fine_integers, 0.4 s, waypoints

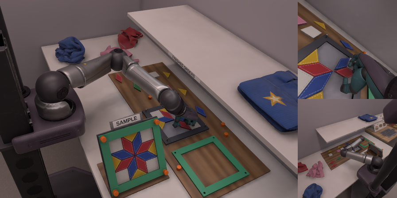R 559 -159 17, 1 4 -100, 100 2 1, 23, tips 17 20 107, 17 72 108, 6 44 66, -10 41 59, -22 40 53. Base. Camera -6 -810 851, 38 67 -64, 89 -45 7
55927,-15916,1731,-21801,-22248,-539,2289,1697,2031,10695,1723,7228,10840,645,4411,6611,-1017,4099,5876,-2160,4031,5314,0,0,0

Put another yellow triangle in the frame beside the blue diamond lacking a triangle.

56316,-15393,3691,-21800,-22248,-541,2304,1702,1982,10700,1623,7323,10740,645,4402,7343,-1014,4060,6328,-2075,3876,5881,-13,6,0
